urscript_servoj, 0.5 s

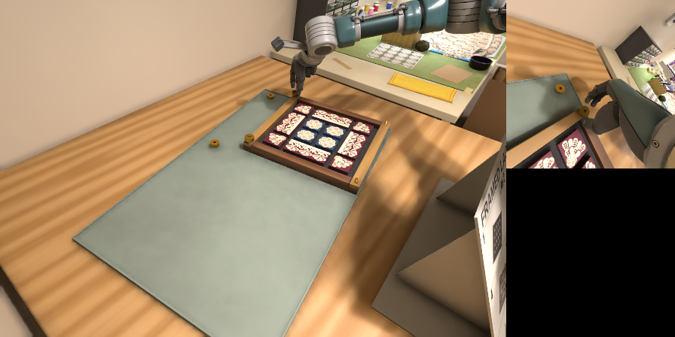R joints 64 65 -80 82 40 -75 94, 566 -498 66, 1 -4 -100, 40 -92 4, 28, tips 15 26 124, 25 69 126, 7 69 125, -10 41 57, -22 41 52. Torso joints 661. Base. Camera 407 396 522, 23 -71 -66, -94 -34 3
servoj([1.1165, 1.1403, -1.3929, 1.4279, 0.7017, -1.3021, 1.6471])
rq_move(181)
set_thumb([0.015, 0.026, 0.124])
set_index([0.025, 0.069, 0.126])
set_middle([0.007, 0.069, 0.125])
set_ring([-0.010, 0.041, 0.057])
set_little([-0.022, 0.041, 0.052])
set_torso([0.661])
set_base([0.000, 0.000, 0.0000])

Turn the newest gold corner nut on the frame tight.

servoj([1.1240, 1.3315, -1.4783, 1.4436, 1.0488, -0.6249, 0.7040])
rq_move(171)
set_thumb([0.016, 0.024, 0.124])
set_index([0.024, 0.071, 0.126])
set_middle([0.007, 0.070, 0.125])
set_ring([-0.010, 0.041, 0.063])
set_little([-0.021, 0.040, 0.059])
set_torso([0.662])
set_base([0.000, 0.000, 0.0004])
